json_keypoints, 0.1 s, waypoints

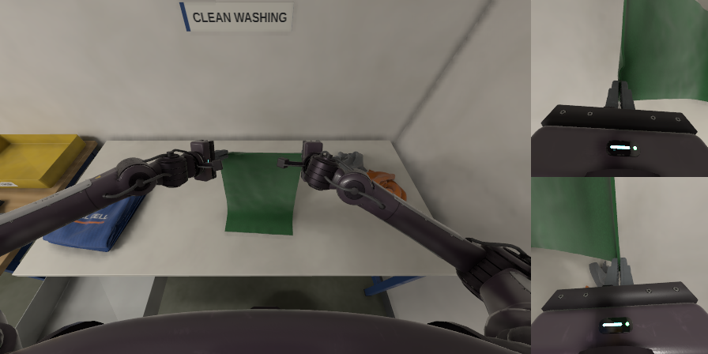R 599 -130 1161, 83 0 -56, 56 0 83, 3. L 598 138 1161, 76 -42 -50, -55 0 -83, 4. Base. Head 0 52. Camera 131 0 1640, 61 0 -79, 0 -100 0
{"right": {"points": [498.9, -130.5, 1227.4, 592.0, -130.4, 1150.8, 605.1, -130.4, 1170.3]}, "left": {"points": [507.6, 187.7, 1221.5, 591.6, 137.6, 1151.0, 604.9, 137.6, 1170.9]}, "base": [0.0, 0.0, 0.000], "head": [0.000, 0.907]}

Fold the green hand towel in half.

{"right": {"points": [490.2, -129.7, 1227.3, 582.7, -129.9, 1149.7, 597.2, -129.8, 1171.5]}, "left": {"points": [498.3, 189.1, 1221.0, 583.7, 138.6, 1152.8, 594.7, 138.6, 1169.5]}, "base": [7.3, -0.5, 0.000], "head": [-0.002, 0.907]}
